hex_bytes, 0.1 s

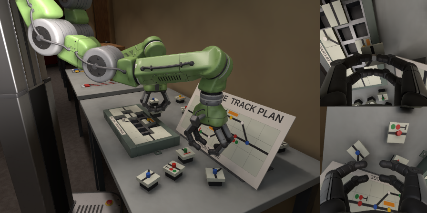R 133 346 568, -1 100 1, -78 -1 63, 24, tips 18 -20 131, 18 20 131, -18 20 131, -18 -20 130. L -24 332 852, 0 100 1, 98 0 20, 7, tips 18 12 130, 18 -11 130, -18 -6 129, -18 6 129. Base. Camera 423, -1 34 94, 100 2 0

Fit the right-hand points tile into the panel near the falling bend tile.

8457888267FC807753CE480080080080080080080080080080080080077D7C683C806805816FFF800800800800800800800800800800800800800800800
